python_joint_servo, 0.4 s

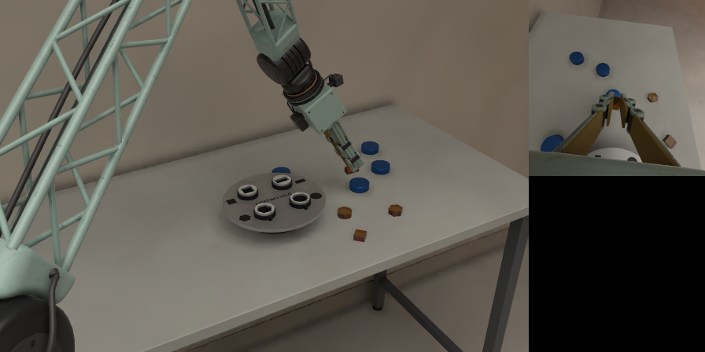R joints 12 53 92 -63 24 -79, 956 -330 98, 28 -43 -86, -84 -54 -1, 15. Torso joints 221. Base. Camera -280 -337 787, 85 15 -51, 15 -99 -4
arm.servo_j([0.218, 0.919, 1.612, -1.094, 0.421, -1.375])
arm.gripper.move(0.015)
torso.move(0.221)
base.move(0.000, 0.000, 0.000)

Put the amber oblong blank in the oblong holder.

arm.servo_j([0.098, 0.835, 1.762, -1.136, 0.440, -1.239])
arm.gripper.move(0.011)
